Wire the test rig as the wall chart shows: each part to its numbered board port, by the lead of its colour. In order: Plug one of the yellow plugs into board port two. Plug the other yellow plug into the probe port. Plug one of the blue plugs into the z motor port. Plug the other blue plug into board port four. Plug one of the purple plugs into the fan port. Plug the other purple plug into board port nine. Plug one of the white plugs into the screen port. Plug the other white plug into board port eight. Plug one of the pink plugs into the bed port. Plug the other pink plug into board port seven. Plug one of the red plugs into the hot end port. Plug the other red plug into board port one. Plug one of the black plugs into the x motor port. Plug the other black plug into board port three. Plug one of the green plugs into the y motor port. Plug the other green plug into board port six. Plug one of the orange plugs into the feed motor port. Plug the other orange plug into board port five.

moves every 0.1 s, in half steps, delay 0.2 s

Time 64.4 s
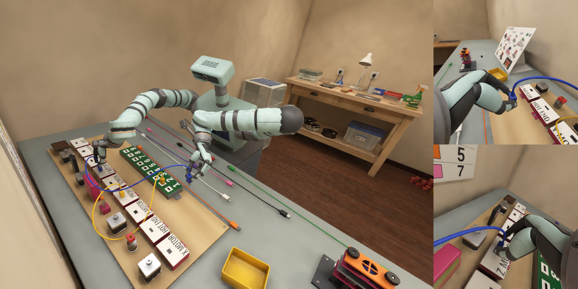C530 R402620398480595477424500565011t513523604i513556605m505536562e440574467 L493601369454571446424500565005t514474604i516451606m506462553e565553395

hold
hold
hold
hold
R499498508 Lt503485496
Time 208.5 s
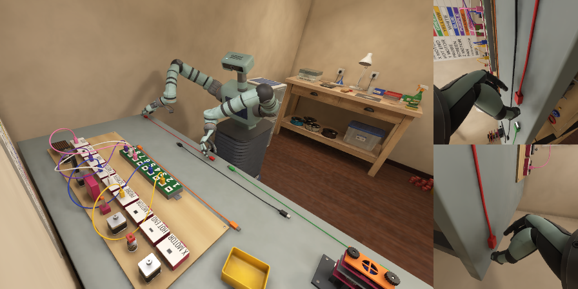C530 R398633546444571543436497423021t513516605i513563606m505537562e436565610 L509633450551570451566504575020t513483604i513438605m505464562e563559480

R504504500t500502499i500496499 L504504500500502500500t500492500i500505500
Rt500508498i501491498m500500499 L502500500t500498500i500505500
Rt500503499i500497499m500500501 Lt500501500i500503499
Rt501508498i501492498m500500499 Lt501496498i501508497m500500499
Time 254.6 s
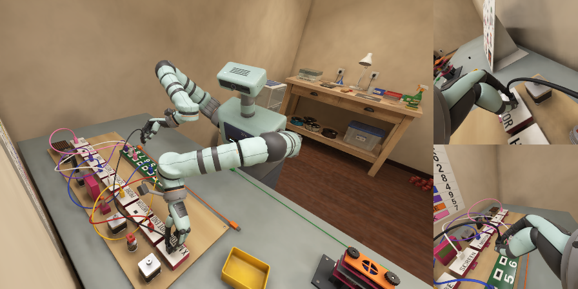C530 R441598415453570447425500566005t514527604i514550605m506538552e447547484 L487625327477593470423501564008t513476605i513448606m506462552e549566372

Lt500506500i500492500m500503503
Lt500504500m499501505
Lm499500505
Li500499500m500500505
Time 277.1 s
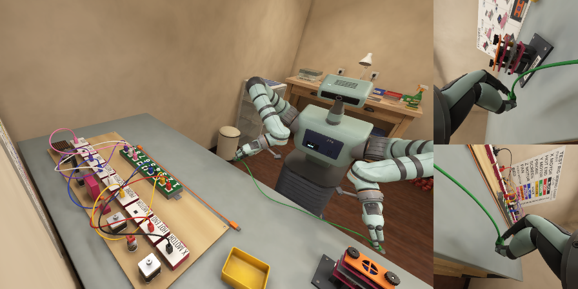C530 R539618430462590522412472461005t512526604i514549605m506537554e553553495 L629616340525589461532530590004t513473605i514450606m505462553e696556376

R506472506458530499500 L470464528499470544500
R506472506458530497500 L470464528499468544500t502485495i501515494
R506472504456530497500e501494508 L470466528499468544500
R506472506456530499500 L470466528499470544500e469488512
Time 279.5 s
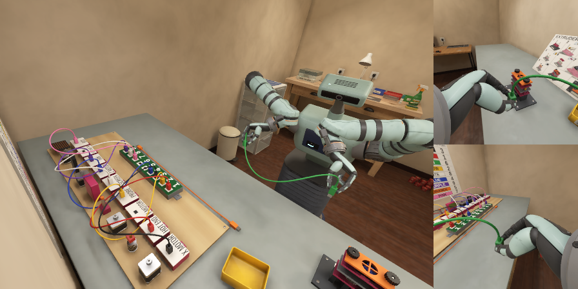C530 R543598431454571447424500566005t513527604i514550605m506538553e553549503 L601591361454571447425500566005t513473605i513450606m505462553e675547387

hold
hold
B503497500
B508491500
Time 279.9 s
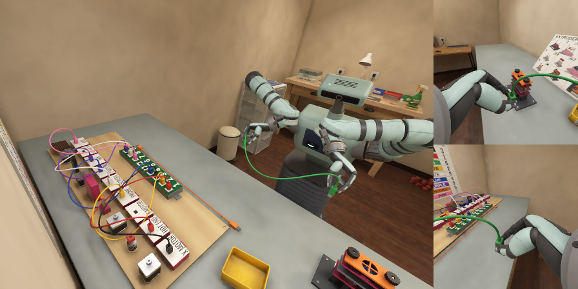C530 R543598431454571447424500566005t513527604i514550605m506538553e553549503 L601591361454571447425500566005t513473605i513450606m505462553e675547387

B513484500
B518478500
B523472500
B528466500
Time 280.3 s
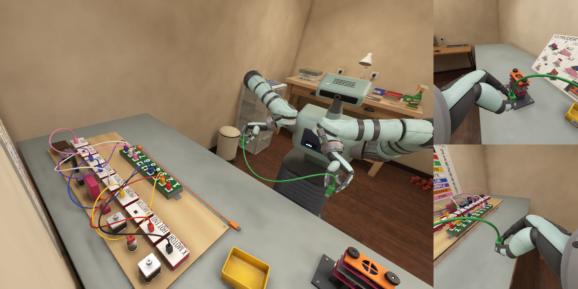C530 R537598431454571447424500565005t513527604i514550605m506538553e544550503 L595591361453571447425500566005t513473605i513450606m505462553e666548387

B532461500
B535458500
B538454501
B541451501
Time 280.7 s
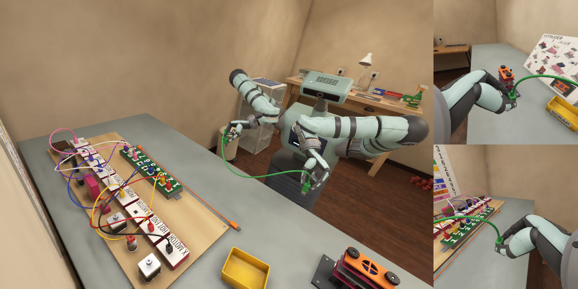C530 R516598432454571447424500566005t513527604i514550605m506538553e523550504 L575591361453571447425500566005t513473605i513450606m505462553e644547388

B543449500
B543448500
R502498502 B544447500
B544447500
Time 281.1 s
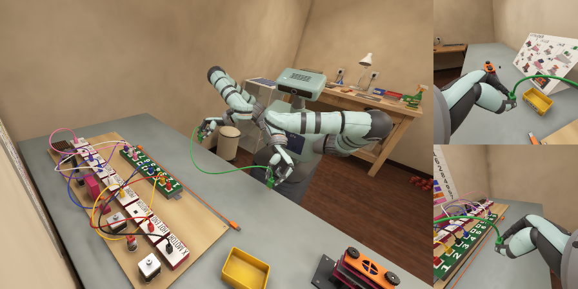C530 R487598432454571447424500565005t513527604i514550605m506538553e493550504 L546591362454571447425500566005t513473605i513450606m505462553e615547389

B542449500
B540451500
B539453500
B536457500
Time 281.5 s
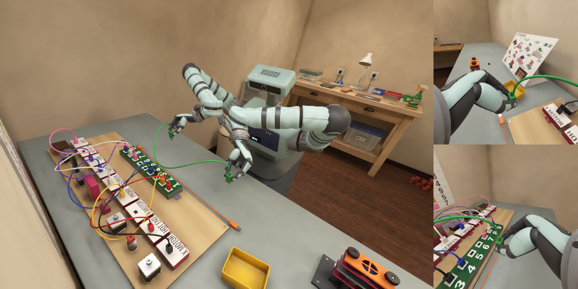C530 R457598433454571447424500565005t513527604i514550605m506538553e464549505 L515591363454571447425501566005t513473605i513450606m505462553e586547390

B532461500
B528466500
B524471500
B519477500
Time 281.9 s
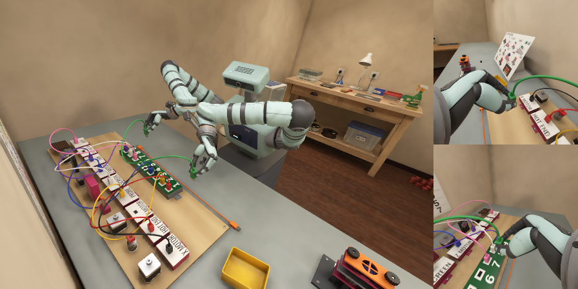C530 R433599434454571447424500565005t513527604i514550605m506538553e441549506 L491591363454571447425501566005t513473605i513450606m505462553e563547390

B514484500
B509490500
hold
hold
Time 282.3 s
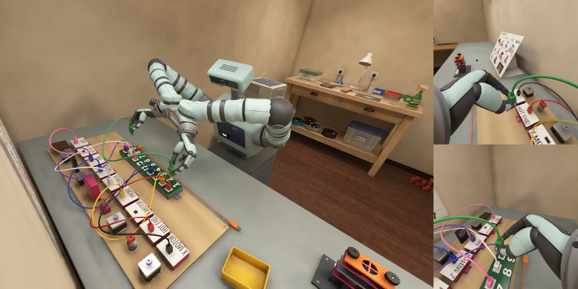C530 R420598434454571447424500565005t513527604i514550605m506538553e431549506 L479591364454571447425501566005t513473605i513450606m505462553e553547390

hold
hold
hold
R492500505 L480514499
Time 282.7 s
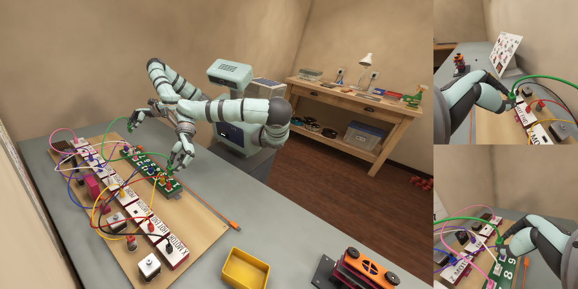C530 R421598434454571447424500565005t513527604i514550605m506538553e430549506 L480590364454571446425500566005t513473605i513450606m505462553e552547390

R487500511 L462530495498498502500
R477504518 L440546494e431532513
R470506522 L422560493496498502500e416546520
R468504524 L422566491e414554524
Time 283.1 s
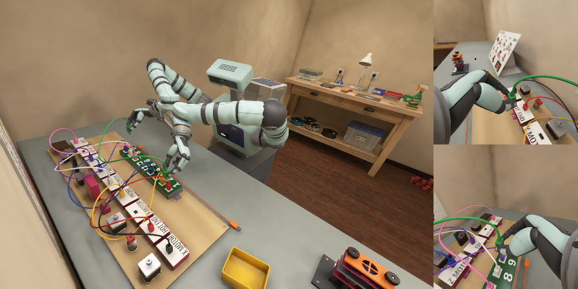C530 R419599435454571447424500565005t513527604i514550605m506538553e429551509 L473596362454570446424501565005t513473605i513450606m505462553e544551391

R470504522 L431568487496500502500e426560521
R479500517 L451558485
R489500511 L473548482
L489532485
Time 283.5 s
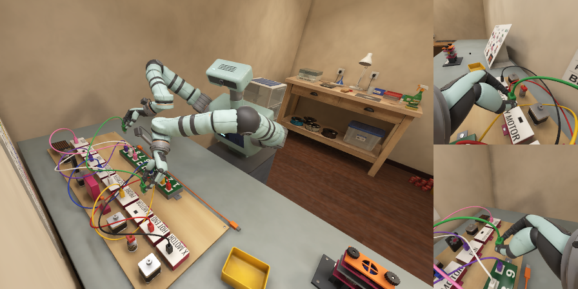C530 R411601440454571447424500565005t513527604i514550605m506538553e426553515 L456611359455569443423502564005t513473605i513450606m505462553e528563396

R502496500 L497518492
L500506496
hold
hold
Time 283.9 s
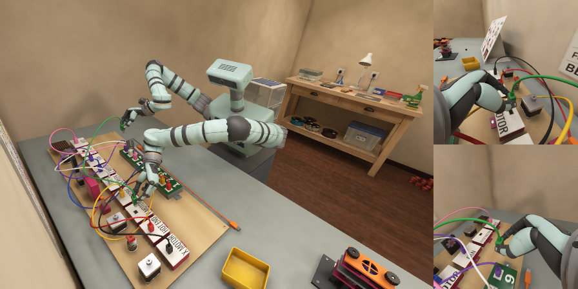C530 R410601440454571447424500565005t513527604i514550605m506538553e426553516 L453618356454568443423502564005t513473605i513450606m505462553e526567395

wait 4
R504496500 L504496500
hold
hold
R504496500
hold
L504498500
L504502500500498500500
L504508498
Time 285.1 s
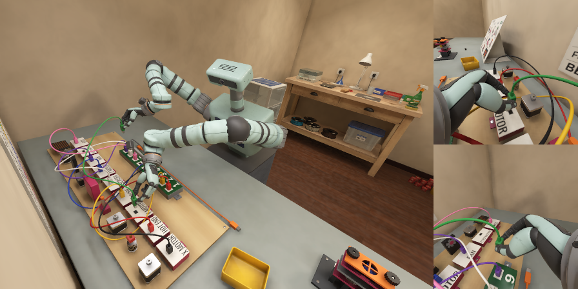C530 R410601440454571447424500565005t513527604i514550605m506538553e426553516 L453618356454568443424502564005t513473605i513450606m505462553e526567395

L502512498502498500500
L502514500502498500500
L504512500
L504510500
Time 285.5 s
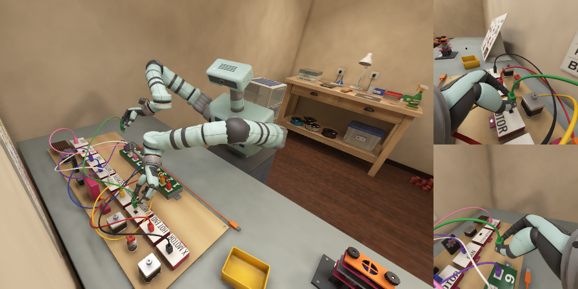C530 R410601440454571447424500565005t513527604i514550605m506538553e426553516 L453621356455569443422501563005t513473605i513450606m505462553e525569395

L504508500
L502508500
L502506500
L502504500
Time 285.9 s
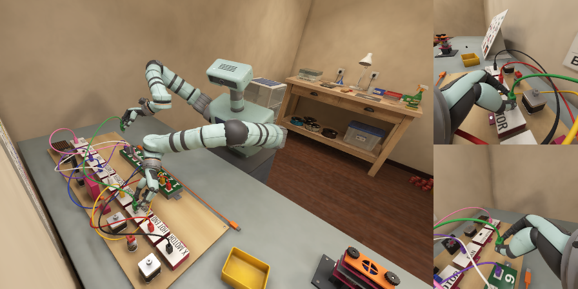C530 R410601440454571447424500565005t513527604i514550605m506538553e426553516 L453624356455569443422501563005t513473605i513450606m505462553e524571395

Rt503515495i502487495 Lt500484494
hold
hold
L502498498513500489500t501476490i505524489
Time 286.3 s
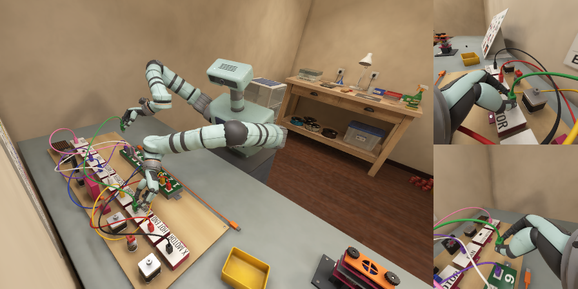C530 R410601440454571447424500565005t514527604i514550606m506538553e426553515 L453624356455569443422501563004t514473604i513450606m505462553e524571395

L502496498525500480500t503467483i507532481
L500496498530500478500t503466482i507533480
L500496498530500476500
L500498498530500476500
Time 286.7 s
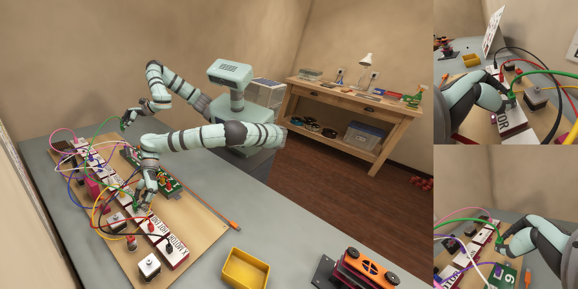C530 R410601440454571447424500565005t514527604i514550606m506538553e426553515 L454624356462579452422501563003t514472604i513451605m505462553e523572396

L500500498526502478500
L502510500517502485500
L504522502
L504526500
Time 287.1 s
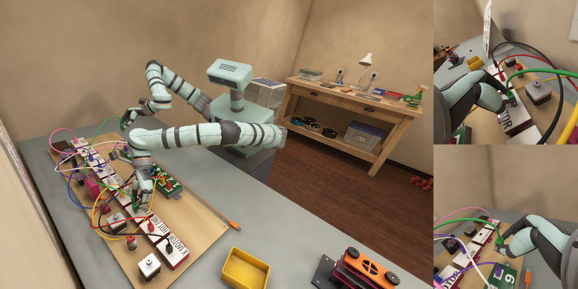C530 R410601440454571447424500565005t514527604i514550606m506538553e426553515 L453624355476592469423501563003t514472604i514450606m505462553e518575401

L502526500
L502528498
L500524498
L500516498
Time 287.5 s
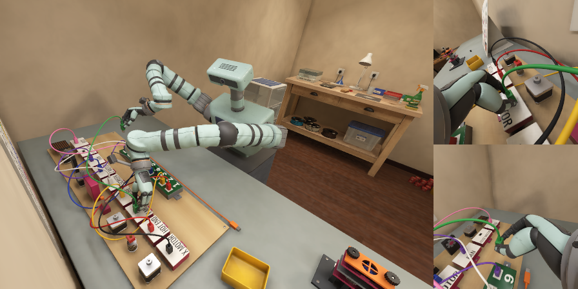C530 R411600441454571446424500565005t514527604i514550606m506538553e426553515 L453627356476592470423501564003t514471604i514450606m505462553e517577401

L502506498
hold
L502506500
hold
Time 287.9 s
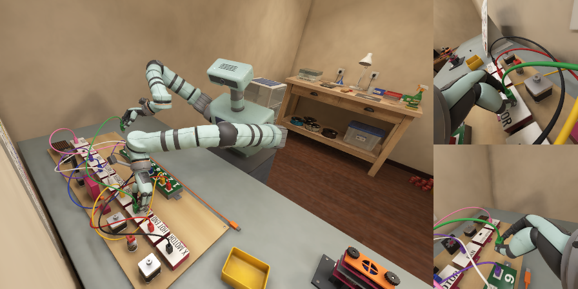C530 R410601440454571447424500565005t514527604i514550606m506538553e426554515 L453627356477593470423501564003t514472604i514450606m505462553e517577401

hold
L504500500t503470485i506532482m500500499
L504496500t502477491i505525488
L504492500t501482494i503520492
L504490502t501486495i503517493
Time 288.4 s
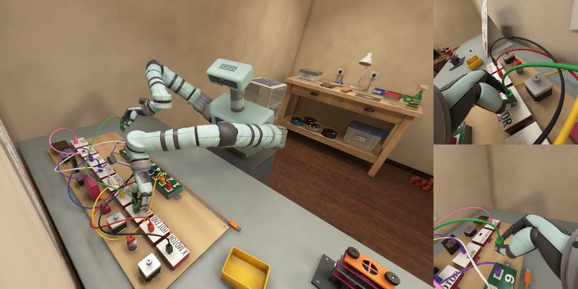C530 R410601440454571447424500565005t514527604i514550606m506538553e426554515 L453627356477593470423501564003t514472604i513450606m505462553e517576401

L504490502t501487496i502514495
L504490502t501489497i501511496
L506490502t501490497i501510497
Lt501491497i501509497
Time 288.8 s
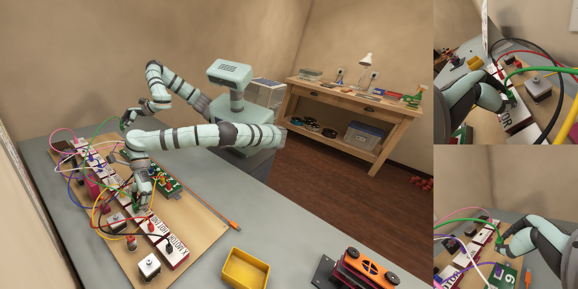C530 R410601440454571447424500565005t514527604i514550606m506538553e426553516 L453625356477593471423501564005t513474605i513450606m505462552e517576401

Li501508498m500500501
Lt501492498
Lt501490497i502510497m500500502
Lt502483494i503518493
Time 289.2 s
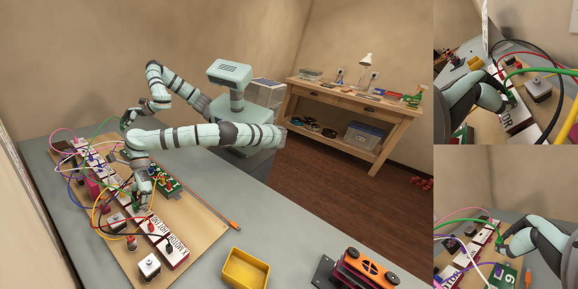C530 R410601440454571447424500565005t514527604i514550606m506538553e426553516 L453625356477593470423501564005t513473604i513450606m505462553e518575401

L502502500t503478492i504523490
Lt503477491m500500499
Li505523489
L504508500t502478491
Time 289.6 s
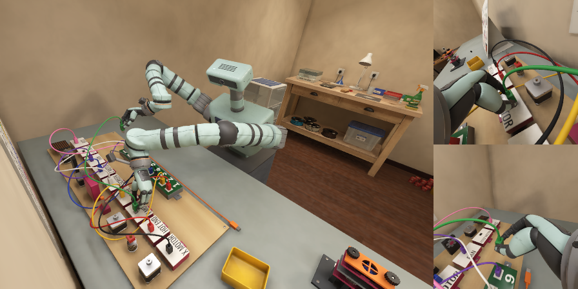C530 R410601440454571447424500565005t514527604i514550606m506538553e426553516 L453625356477593471423501563004t514473604i513450606m505462554e517575401

L504518500t502479492i504522490
L502524500
L502526498
L502524498
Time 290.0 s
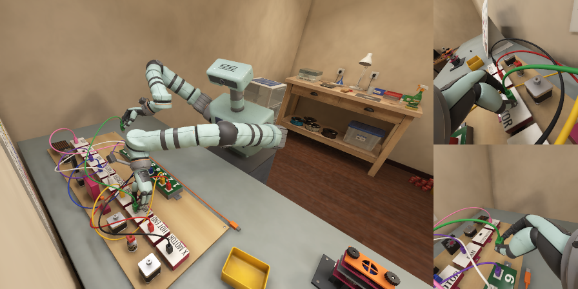C530 R411601441454571446424500565005t514527604i514550606m506538553e426553515 L453627356477593470423501564004t514473604i514450606m506462553e517577401

L500520498
L500510498
L502502500t500478491i503523489
L502502500
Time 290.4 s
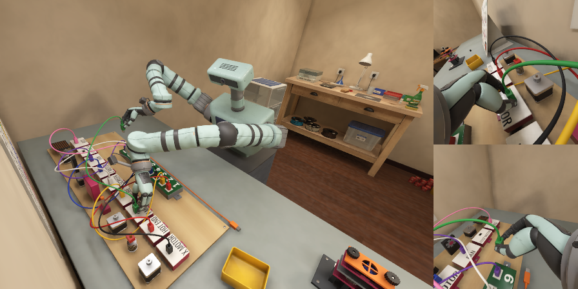C530 R411601441454571447424500565005t514527604i514550606m506538553e426554515 L453627356477593470423501564004t515472604i514450606m505462553e517577401

hold
L504502500
hold
Lt501483494i503518493
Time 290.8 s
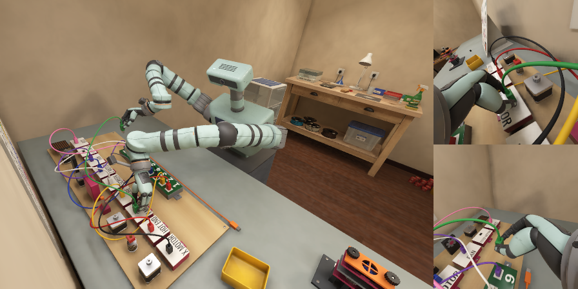C530 R410601440454571447424500565005t514527604i514550606m506538553e426554515 L453627356477593470423501564004t514472604i514450606m506462553e517577401

L504500500t500494498i500506498
L502498500t500501500i498500500
L502496498t499501500i496499500
L504494500t500502500i499499500
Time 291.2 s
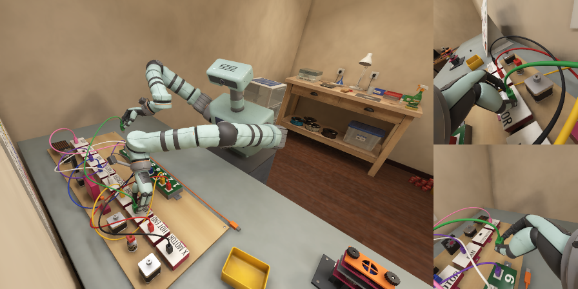C530 R410601441454571447424500565005t514527604i514550606m506538553e426553515 L453627356477593471423501563005t515473604i517450606m505462553e517577401

L502484500502502498500t500502500i499498500
L500472498506502496500t500504500i499494499m500500501
L498466496508502497500t499504500i499495499m500501505
L500468496508504497500t499501500i499497499m500501504
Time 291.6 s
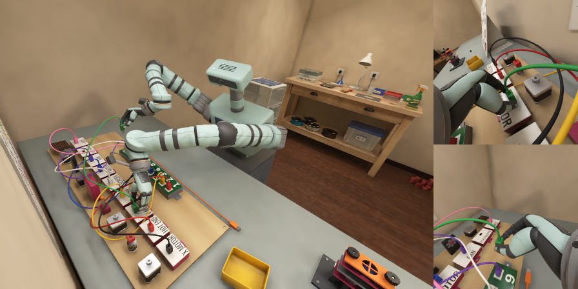C530 R410601440454571447424500565005t514527604i514550606m506538553e426553516 L453625355478594472423501564009t514476604i514447606m505462553e516576402

L502480498t499500500m500500505
hold
L506498502m500500502
Lm500500502
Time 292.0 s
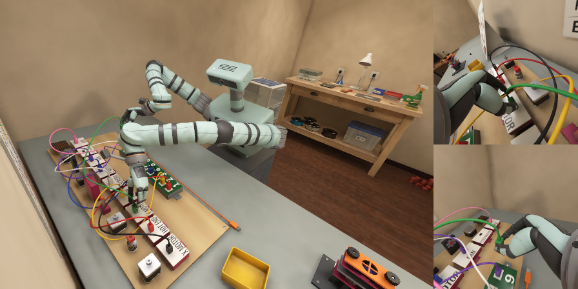C530 R410601440454571447424500565005t514527604i514550606m506538553e426553516 L452620355480595477425500566013t513478604i513443605m506463558e514577405

hold
Lm500500502
Lm500500502
L508500501
hold
L508498503
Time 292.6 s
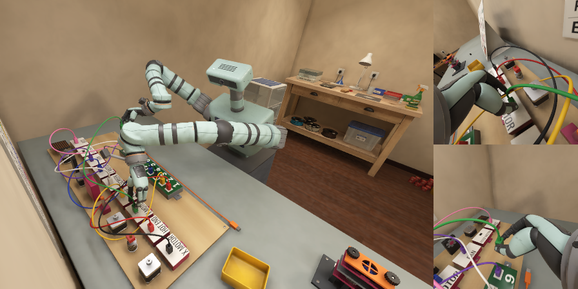C530 R410601440454571447424500565005t514527604i514550606m506538553e426553516 L452620355480595477424500566012t513478604i513443605m506463562e515576405

hold
hold
Lt500495500i500504500
L506498502
L506498504t500495500i500504500
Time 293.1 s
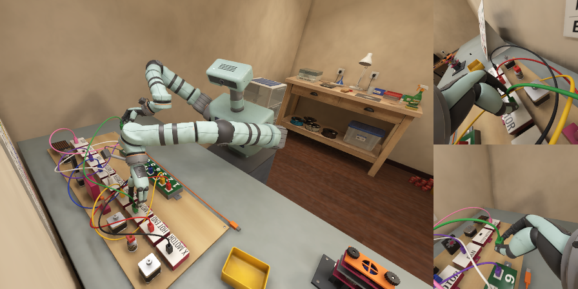C530 R410601440454571447424500565005t514527604i514550606m506538553e426553516 L452620355479595477424500566012t513478604i513443605m506463562e515576404

L506500504t500495500i501504500
L508508503i501504500
L506518500t500497499i500503499
L506522498t500494498i500506498m500500499
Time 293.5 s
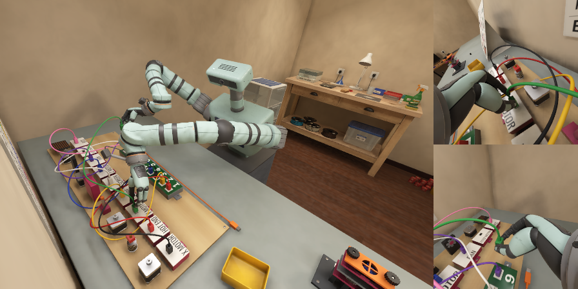C530 R410601440454571447424500565005t514527604i514550606m506538553e426553516 L452621355480595477425500566003t513472605i513448605m506463562e515576404

L504528498m500500498
L504522498t499492498
L504504500t500491498i501509498m500500498
L506490502t500490497m500500498
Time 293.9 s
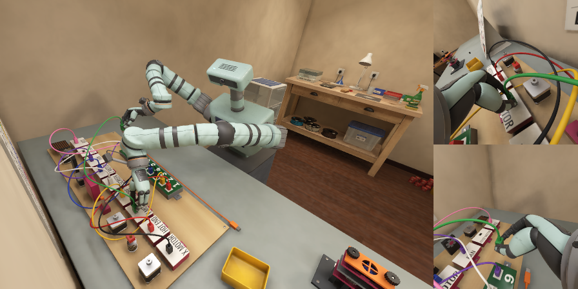C530 R410601440454571447424500565005t514527604i514550606m506538553e426553515 L452625355479595477424500565004t513472604i513448605m506463561e515578403

L508480503t501489497i502511497m500500498
L506482502t501487496i502513496m500500498
Lt501486495i502514495m500500498
Lt501485495i502515495m500500498
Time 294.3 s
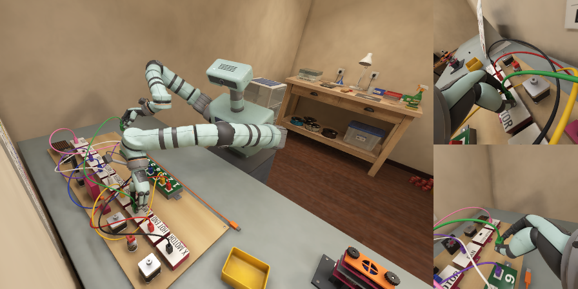C530 R410601440454571447424500565005t514527604i514550606m506538553e426553516 L452623355480595477424500566004t513472605i513448606m506463559e516576403

Lt501488496i502512496m500500497
L506498500
Li502511496m500500498
L506496502498500502500m500500498
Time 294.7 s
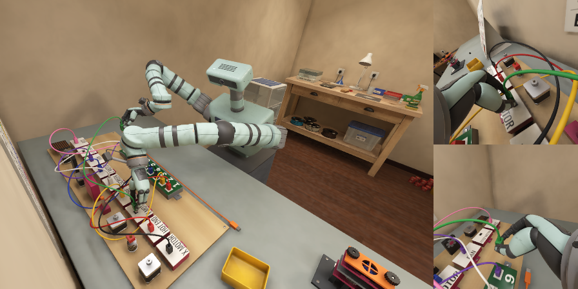C530 R410601440454571447424500565005t514527604i514550606m506538553e426553516 L452623355480595477425500566004t512472605i513449606m506463555e516576403

L506496502494500506500
L508496503491500507500t501487496i502512496m500499498
L508496503491500507500
Li502513496
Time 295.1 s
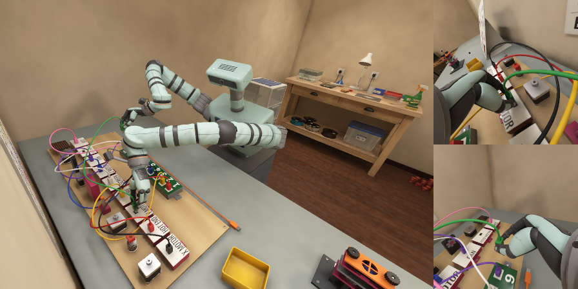C530 R410601440454571447424500565005t514527604i514550606m506538553e426553516 L453623355477593473425500566004t512472605i513448605m506463553e518574401

L504500500
L504502500t502487496
L504504502
L504506500
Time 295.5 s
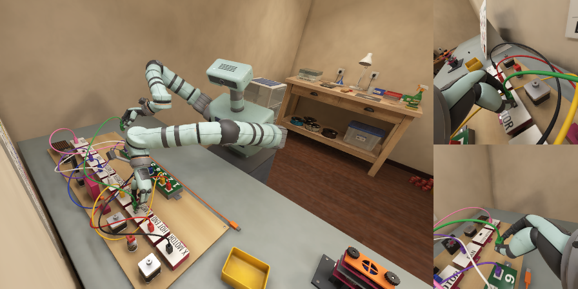C530 R410601440454571447424500565005t514527604i514550606m506538553e426553516 L453623355475592471424500566004t512472605i513448606m506462552e519574400

L504508500
Rt501514495i501486495 L504512500
L504514500t501484495i503515495
L502512500t501482493i503517493
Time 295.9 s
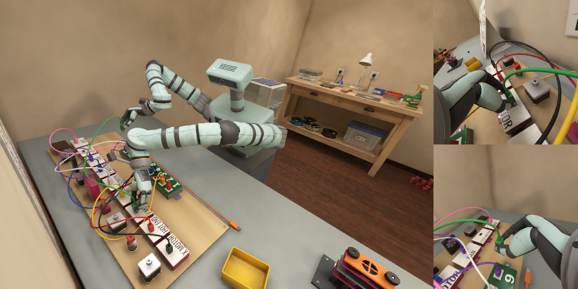C530 R410601441454571447424500565005t514527604i514550606m506538553e426553516 L453625355475592471425500566004t514472605i513449606m506462552e518575400

Lt501481493i503520492
Lt501479492i502521491
L504506498t501476489i501525488
Lt500475489
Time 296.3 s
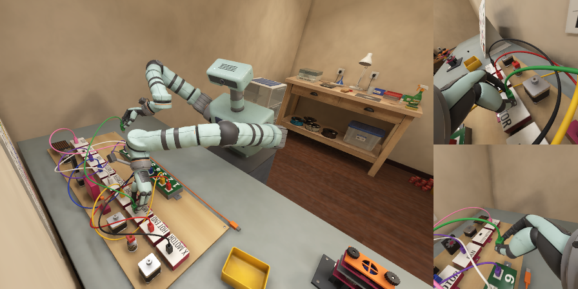C530 R410601441454571447424500565004t514527604i513550606m506538553e426553515 L453626356475592471424500566003t515471605i518449606m506462552e518575400

hold
hold
hold
L504502500t501482493i503519492
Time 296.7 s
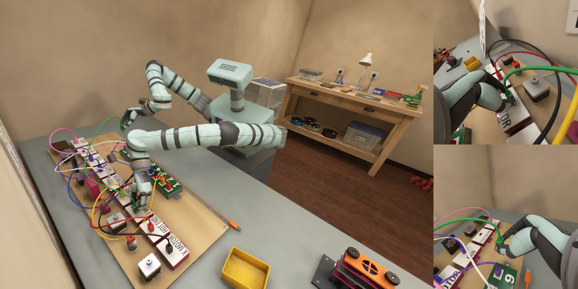C530 R410601441454571447424500565004t514527604i513550606m506538553e426553515 L453626355475592471425500566003t514471604i514449605m506462552e518575400

L504498500t500494498i501507498
Lt500501500i499500500
L504496498t499501500i497499500
Rt500514495 L504488498502500498500t499501500i499498500
L502478498506500494500t500501500i499498500
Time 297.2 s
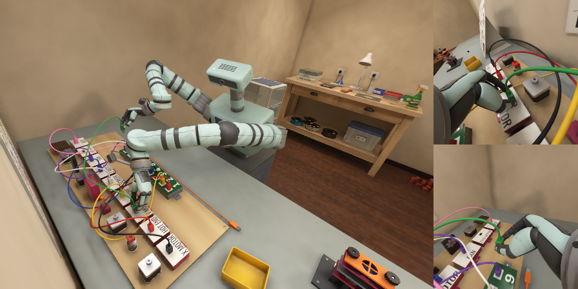C530 R410601440454571447424500565004t514527604i513550606m506538553e426553515 L453625355475592471425500566006t515473605i515448606m506462552e518575400

L502472500509500493500t500504499i499496499m500500502
L504472502506500494500m500501505
L504482502504500496500t499503500i499498500
Lm499500505
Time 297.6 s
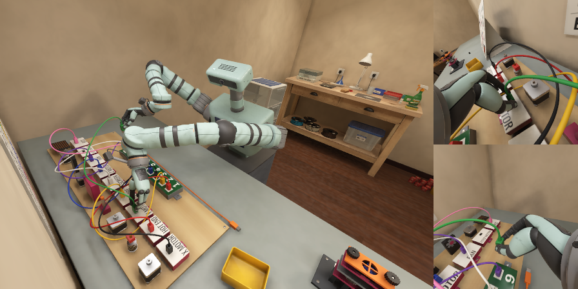C530 R410601440454571447424500565004t513527604i513550606m506538553e426553516 L452621355479595476424500565010t514476604i514445605m506462553e515576404

L506498500m499500505
hold
Lt499497500i499504500m500500503
L506498500t500495500i500506500m500500502
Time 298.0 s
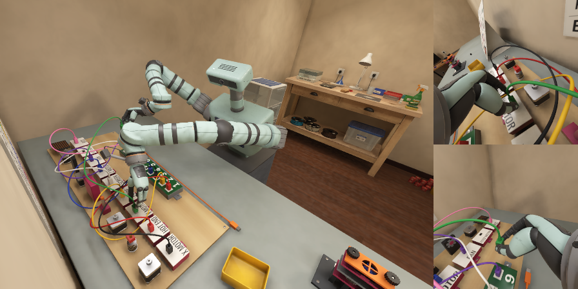C530 R410601440454571447424500565004t513527604i513550606m506538553e426553516 L452620355480595477424500565013t513478605i513443606m505463560e514576405

L506500498i500507500
Lt500495500i501507500
Lt500495500
Lt499499500i500503499
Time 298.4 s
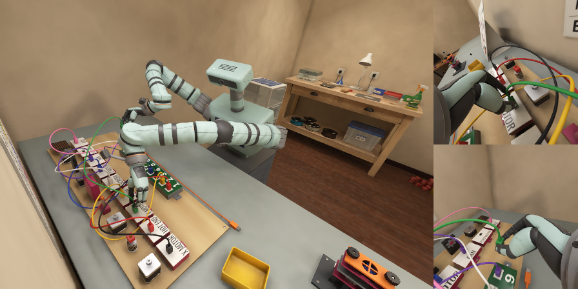C530 R410601440454571447424500565004t513527604i513550606m506538553e426553516 L452620355480595477424500565005t513474605i513449606m505463562e514577405

Lt500494498i501507497m500500499
Lt500498500i500500499m500501500
Lt500499500i500501500
Lt500493498i501506498m500500499
